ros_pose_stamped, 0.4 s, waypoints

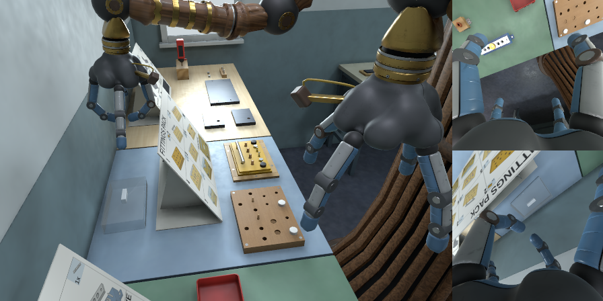R 846 -240 296, 11 -1 -99, 99 -4 11, 21, tips 0 -20 163, 146 0 158, 0 20 163, -146 0 158. L 492 239 362, 0 0 -100, 26 -97 0, 195, tips 0 110 179, 110 0 179, 0 -110 179, -110 0 179. Base. Camera 785 516 672, -23 -80 -56, -96 28 -2
right_pose: {position: {x: 0.8463, y: -0.2399, z: 0.2964}, orientation: {x: 0.719, y: 0.693, z: 0.035, w: 0.043}}
right_gripper: {position: 0.0207}
right_thumb: {thumb_x: 0.0000, thumb_y: -0.0202, thumb_z: 0.1627}
right_index: {index_x: 0.1455, index_y: 0.0000, index_z: 0.1577}
right_middle: {middle_x: -0.0002, middle_y: 0.0202, middle_z: 0.1629}
right_ring: {ring_x: -0.1457, ring_y: 0.0000, ring_z: 0.1578}
left_pose: {position: {x: 0.4917, y: 0.2391, z: 0.3623}, orientation: {x: 0.991, y: 0.131, z: -0.002, w: 0.002}}
left_gripper: {position: 0.1954}
left_thumb: {thumb_x: 0.0000, thumb_y: 0.1097, thumb_z: 0.1788}
left_index: {index_x: 0.1098, index_y: 0.0000, index_z: 0.1788}
left_middle: {middle_x: 0.0000, middle_y: -0.1098, middle_z: 0.1788}
left_ring: {ring_x: -0.1098, ring_y: 0.0000, ring_z: 0.1788}
base: {forward: 0.0000, left: 0.0000, turn_left: 0.000}

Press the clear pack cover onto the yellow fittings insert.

right_pose: {position: {x: 0.8931, y: -0.2364, z: 0.2757}, orientation: {x: 0.741, y: 0.668, z: 0.044, w: 0.054}}
right_gripper: {position: 0.0205}
right_thumb: {thumb_x: 0.0000, thumb_y: -0.0190, thumb_z: 0.1626}
right_index: {index_x: 0.1456, index_y: 0.0000, index_z: 0.1576}
right_ring: {ring_x: -0.1456, ring_y: 0.0000, ring_z: 0.1579}
left_pose: {position: {x: 0.4913, y: 0.2392, z: 0.3624}, orientation: {x: 0.991, y: 0.131, z: -0.002, w: 0.002}}
base: {forward: -0.0003, left: 0.0001, turn_left: 0.000}
